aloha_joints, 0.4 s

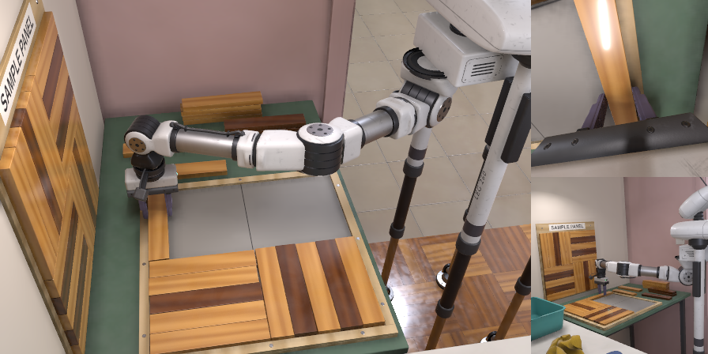R joints -32 97 96 61 -99 -88 -113, 894 12 33, 0 0 -100, 99 -11 0, 44. Torso joints 537. Base. Camera 904 984 977, -20 -72 -67, -96 27 0
[-0.552, 1.701, 1.673, 1.071, -1.734, -1.544, -1.973, 0.40, 0.537, 0.000, 0.000, 0.000]

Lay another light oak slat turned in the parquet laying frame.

[-0.552, 1.701, 1.672, 1.072, -1.734, -1.544, -1.974, 0.49, 0.537, 0.000, 0.000, 0.000]
